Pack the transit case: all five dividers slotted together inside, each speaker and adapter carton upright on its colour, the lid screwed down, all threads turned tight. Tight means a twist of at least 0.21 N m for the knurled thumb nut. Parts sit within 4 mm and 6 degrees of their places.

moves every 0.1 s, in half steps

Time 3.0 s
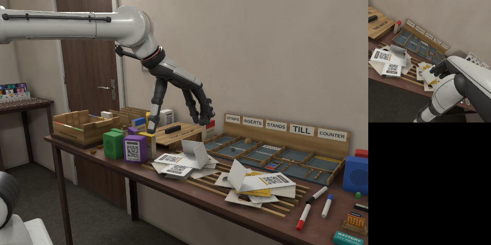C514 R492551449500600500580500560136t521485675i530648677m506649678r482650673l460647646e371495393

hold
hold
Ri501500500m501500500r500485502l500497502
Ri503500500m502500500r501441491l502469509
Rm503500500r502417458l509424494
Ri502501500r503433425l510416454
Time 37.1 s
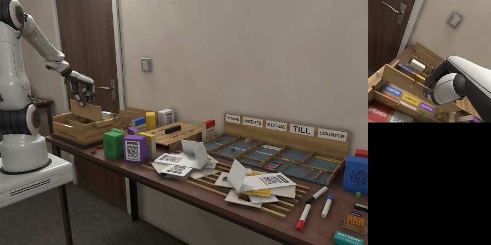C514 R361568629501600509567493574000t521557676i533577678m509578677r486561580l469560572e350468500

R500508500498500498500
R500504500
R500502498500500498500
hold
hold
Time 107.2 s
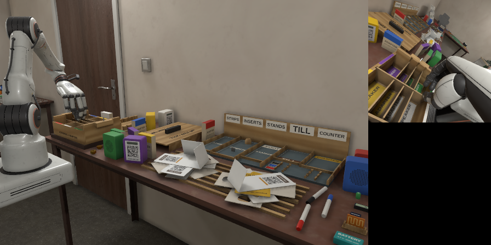C514 R359582609506600493576491436013t521550676i534583678m509583677r486557593l470555583e343479537

Rt500474504i499531505m498482479
Rt500457503i496548502m499476453
Rt501447497i492548496m501487442r500500501l500500501
Rt500461495i493533494m501499456
Ri492515496m501503478
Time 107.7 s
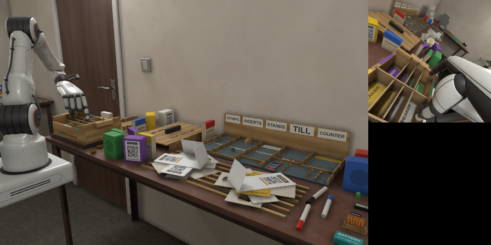C514 R359582609506600493576491436090t521491677i527644678m508561613r486557594l469555584e343479537

Rt500493498
hold
R502496498t500506501i499498500
R506480498t500512501i499493501
R514466502t500516501i500489501
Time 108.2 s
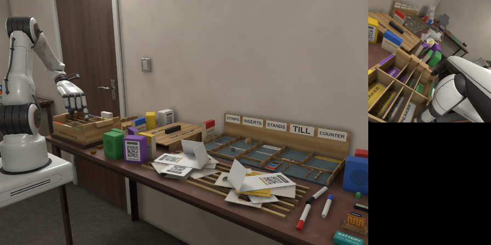C514 R360580609506600493576491436088t521491676i522639679m509562606r486557594l469555584e343479536

R542468508500498500500t500513500i500493499
R574480516500496500500t500512500i500495498
R590492518500494500500t500513500i500494499
R598498520500494500500t500513500i500489500
R596498520502494500500t500511500i500488500
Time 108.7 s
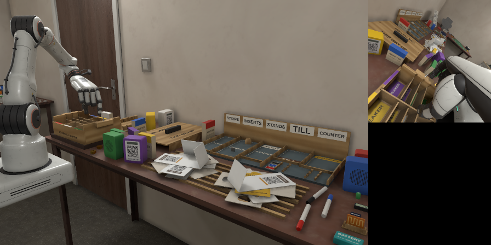C514 R379576613506600493579491439059t521514677i522626678m509562606r486557594l469555584e349478536

R596498522502494498500t500510500i500488500
R598498522502494496500t500509500i500488500
R600500522502494498500t500509500i500488500
R600500520502494498500t500508500i500488500
R598498520502494498500t500509500i500488500
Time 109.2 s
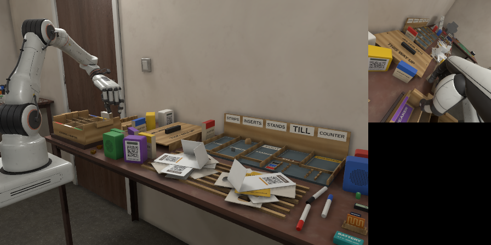C514 R406576620506600494582492443034t521528677i522606678m509562606r486557594l469555584e357481541

R598498520502494498500t500499500i500498500
R598498520t501507498i501491498m500500498r500501497l501501498
R590506520502496496500t500503500i500497500m499500500r500500499l501500500
R576516516504494496500m500500501
R548526510t500497501i499502501m500500501r500500501
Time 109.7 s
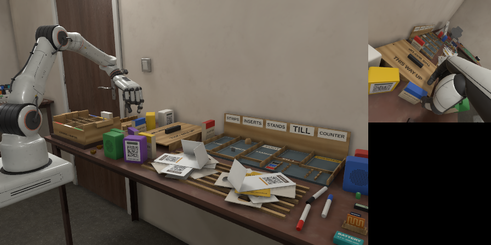C514 R430578625506600494584492447024t522535676i522598678m509562605r486557593l470555584e367487547

R520528504502498498500t500507499i500491498m500500498r500500499l500501499
R504520500t500502500i500499500m500500501r500500501l500500501
Rt500505499i500495499m500500499r500500499l500501500
Rt499498501i499504501m500500501r500500501l500500501
hold
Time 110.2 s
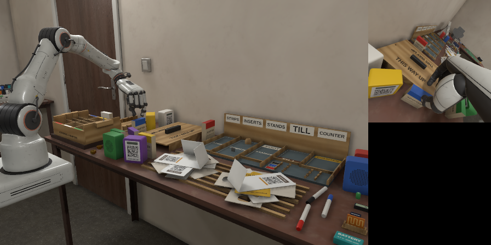C514 R433582626507600495585491447018t522538676i522594678m509562604r486557593l470556584e368488548

R498502498
R498514500t500499500
R498526502500498500500
R498534500
R500530498
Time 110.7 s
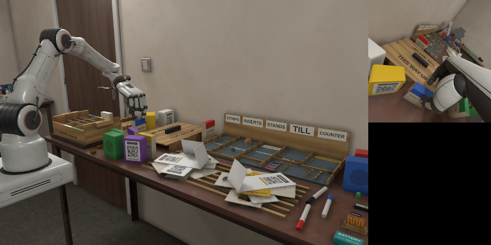C514 R433587627507600495585491448022t521536677i522597678m509562605r486557594l470555585e368490550

R500516498
hold
hold
hold
Rt501504500i500496500
R502500498t501506500i500494500
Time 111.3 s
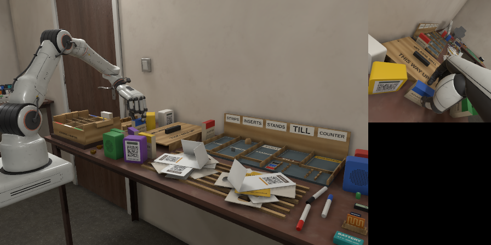C514 R433590627507600495585491448021t521536677i522597678m509562605r486557594l470555585e368490551

R502500498500498498500t500506500i500494500
Rt500505500i500493500
R500498496500500500500t499504500i500493500
Rt500504500i501493500
Rt500501499i500497499
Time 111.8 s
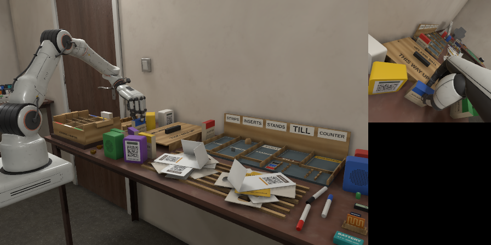C514 R433590627508600495585491449010t521543677i522587679m509561605r486557594l470555585e368490551

Rt501506498i501494498m500500499r500500498l500500499
Rt501510497i501491497m500500495r500500496l501500496
Rt501511497i501490497r500500496l501501496
R500494498t501511497m500500495r500500496l501501496
R500476498m500500496r500500496l501501496
R498452498m500500496r500500496
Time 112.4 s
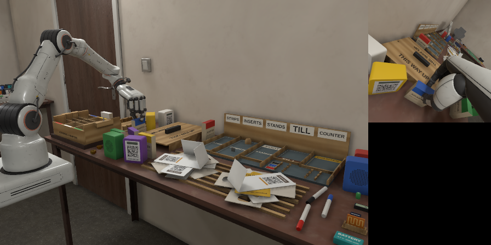C514 R433588627508600495585491449009t521544676i522586678m509562599r486557588l470557579e368490550

R494422498502498500500t501510498m500500496r500501496l500501497
R488404500500494500500m500500496r499501496l500501497
R476396502500488500500m500500496r499501496l500501497
R462402506500482500500m500500496r499501497l500501497
R442414512500474500500m500501496r500502497
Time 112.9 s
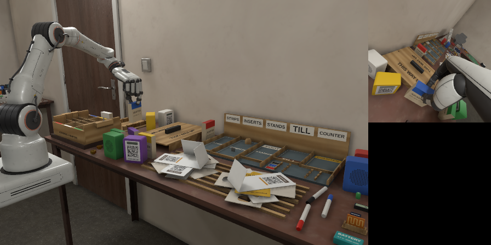C514 R428564628508600496590491456009t521544677i522586678m509562592r486558582l469558574e363483542

R428436516498468500500
R420460518500464500500
R420478518500462500500m500501499r499502499l500501499
R416490518500462502500
R418496516502464502500
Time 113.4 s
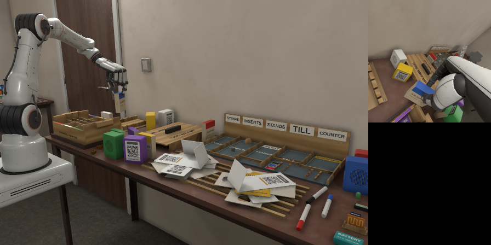C514 R406554634510600498599490489010t521544677i522586678m509564589r485561580l469560572e355476532

R420498516502462502500
R420496518502462502500
R420498518500464502500
R420498518500462502500
R420498518502462502500
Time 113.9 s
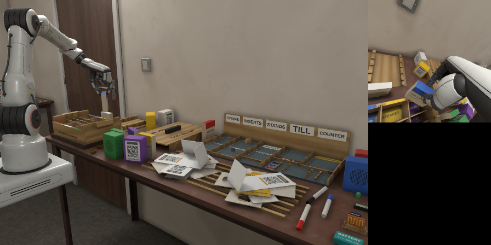C514 R384554640510600501596490525010t521544677i522586678m509564589r485561579l469560572e350473524

R420496516502462502500
R420498518502462502500
R420498518502462502500
R422498518502464502500
R420498518502464502500
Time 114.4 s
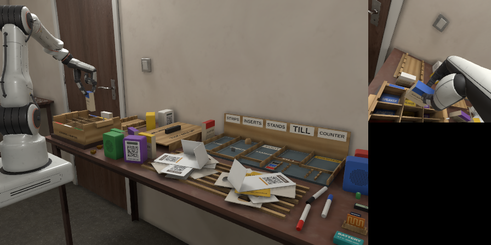C514 R361554645509600505582490557010t521544677i522586678m509564589r485561579l469560572e347471518

R422496518502464502500
R430498516502466504500
R452510512500476504500
R474518506500486502500
R490516502
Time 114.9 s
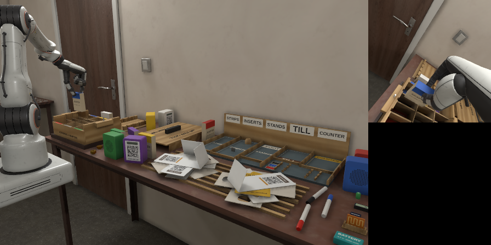C514 R345556649507600506564491576010t521544677i522586678m509564589r485561579l469560572e345471518

R498504500502498502500
hold
R502496498
hold
hold
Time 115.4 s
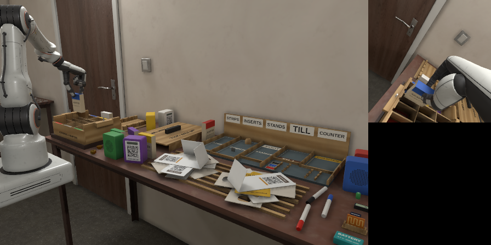C514 R345557650506600507564491577010t521544677i522586678m509564589r485561579l469560572e346471518

R500512498500500502500
R498530498498500502500
R500552500
R500564500
R502570498
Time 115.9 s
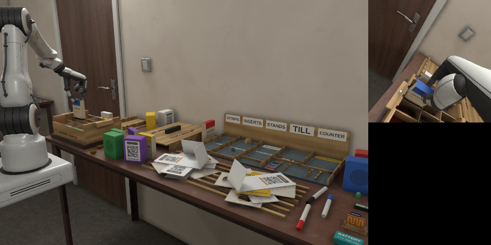C514 R344568650505600506564492577010t521544677i522586678m509564589r485561579l469560572e345472521

R500568498
R502562498
R500554496
R500540496
R500528498
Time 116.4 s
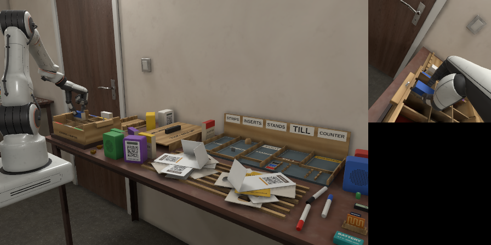C514 R344584650505600506564492577010t521544677i522586678m509564589r485561579l469560572e344475527

R502520498
R502520498
R500510498
hold
hold
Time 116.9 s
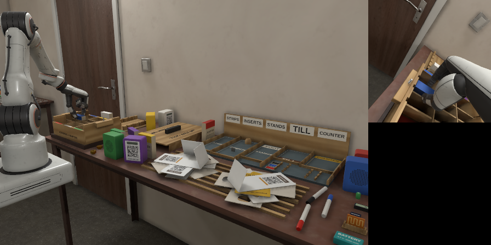C514 R344588650505600506564492577010t521544677i522586678m509564589r485561579l469560572e343475529

R502498498
hold
hold
Rt501505499i501495499
R500496498t501500500i500499500
Rt500499500i500501500
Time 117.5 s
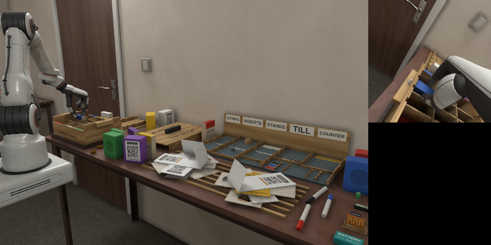C514 R344588650505600506564492577011t522543677i522587679m509564589r485561579l469560572e343475529

R500494498t500498500i500501500
R500486498t500498500i500502500
R500476496i500502500
R502468496
R502468498t499501500i499502500m500498504r500499502l501498503
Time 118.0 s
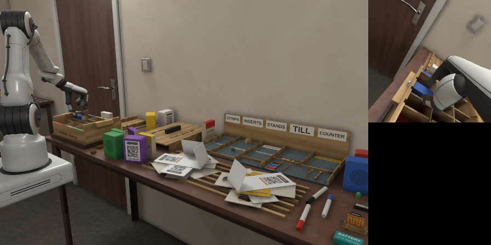C514 R344584650505600506564492577015t522541677i522589679m509564589r485561579l469560572e344474527

R500482498m500499505r500499505l500498504
R500494498t500501500m499498511r500498505l501497508
Rm499500507r500498509l500499505
Rm500500504l500500504
R502494498t500499500i500501499m500500503r500501505l501500502
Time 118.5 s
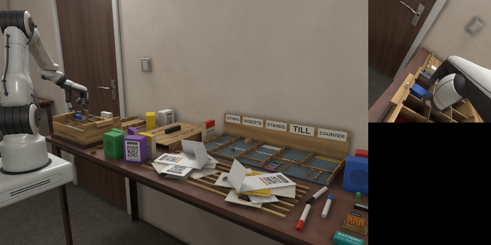C514 R344582650505600506564492577014t521542677i521592679m509562599r486557590l469557580e344474526

R504476496t500494500i500505499m500500503r500500503l501500502
R510456492500502500500m500500503l501500502
R532452472498504498500i500504500m500500503r500499502l501500502
R558460452496506498500m500500503
R576476438496508496500l500499501
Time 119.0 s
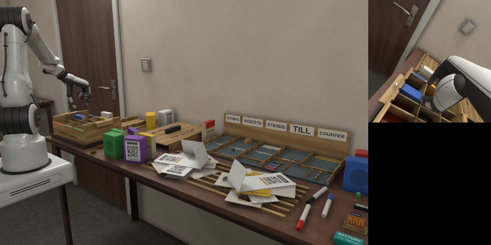C514 R351573644506600505566492575022t521536677i522597678m509562604r486557594l470557583e346471518

R582492432496508496500l500499501
R586500428496510496500
R584498430494510496500
R584498432494510494500
R586500430494510494500
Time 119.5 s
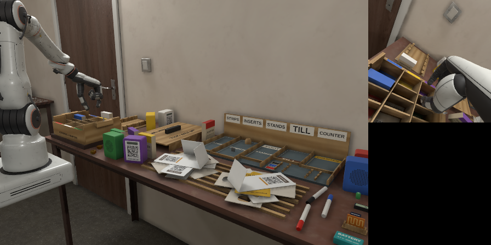C514 R374571626510600501572493569022t521536677i522597678m509562605r486557594l469556584e350469503

R586500430494510494500
R588500428494510494500
R588500428494510494500
R586500430496510494500
R584500432496510494500
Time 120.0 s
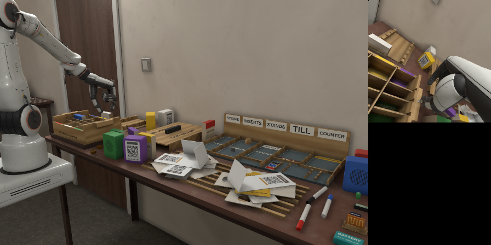C514 R398572607513599496577492563022t521536677i522597678m509562605r486557594l469556584e350468491

R586498432494510494500
R586498432494510494500
R586500432494508494500
R586500430494508494500
R584502432496510494500
